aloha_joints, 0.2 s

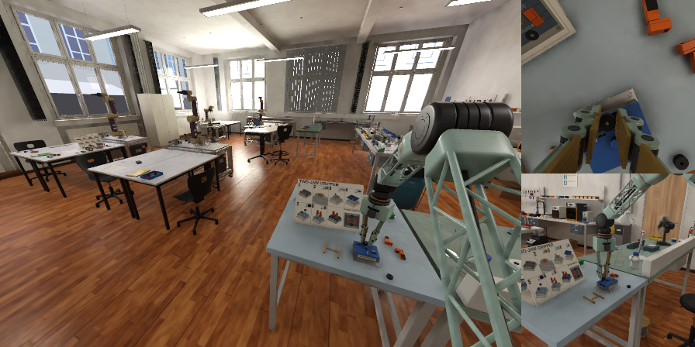R joints 10 50 83 0 47 29, 917 -162 76, 0 0 -100, -64 -77 0, 23. Torso joints 143. Base. Camera 70 231 761, 90 21 -38, 23 -97 0
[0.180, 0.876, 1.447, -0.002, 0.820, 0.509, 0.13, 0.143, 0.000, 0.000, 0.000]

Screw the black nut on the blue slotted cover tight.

[0.181, 0.876, 1.447, -0.003, 0.820, 0.533, 0.00, 0.143, 0.000, 0.000, 0.000]
